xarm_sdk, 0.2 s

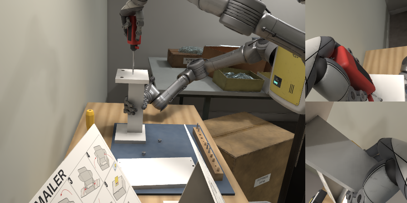R 716 -64 155, -16 99 -4, 99 16 -1, 22, tips 15 28 131, 25 71 132, 7 60 133, -10 69 129. L 740 -98 443, -7 -5 -100, -50 87 -1, 35, tips 14 -24 134, 26 -76 135, 6 -76 135, -11 -47 60. Base. Camera 805 1023 590, -13 -93 -35, -99 12 6
right.set_servo_cartesian([716.0, -63.6, 154.7, -167.3, -87.9, 86.3])
right.set_gripper_position(179)
right.move_thumb(15.1, 27.8, 130.9)
right.move_index(25.0, 71.4, 132.2)
right.move_middle(6.8, 60.3, 132.8)
right.move_ring(-10.3, 68.6, 128.7)
left.set_servo_cartesian([739.8, -98.3, 443.0, -179.6, -4.7, -150.2])
left.set_gripper_position(288)
left.move_thumb(14.3, -24.3, 133.6)
left.move_index(26.2, -75.6, 135.2)
left.move_middle(5.8, -75.7, 135.4)
left.move_ring(-11.4, -46.7, 60.2)
base.move(0.0, 0.0, 0.0)

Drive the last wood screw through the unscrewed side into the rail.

right.set_servo_cartesian([716.0, -63.7, 152.9, -167.4, -88.0, 86.3])
right.set_gripper_position(53)
right.move_thumb(8.1, 66.1, 116.0)
right.move_index(24.1, 57.9, 129.6)
right.move_middle(5.8, 55.3, 130.9)
right.move_ring(-10.4, 63.8, 127.8)
left.set_servo_cartesian([741.2, -97.4, 435.1, -179.9, -4.7, -150.5])
left.set_gripper_position(169)
left.move_thumb(20.3, -70.2, 113.7)
left.move_index(23.2, -50.3, 126.2)
left.move_middle(5.3, -50.3, 124.2)
left.move_ring(-11.4, -46.8, 60.2)
base.move(0.0, -0.1, 0.0)
